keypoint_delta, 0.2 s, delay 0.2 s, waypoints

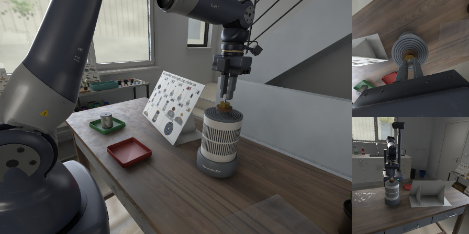R 168 158 550, 0 100 -1, 56 -1 -83, 16. Base. Camera 438, 1 40 92, 100 -3 0

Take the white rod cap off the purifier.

R490491500509500488492500515 B501500500
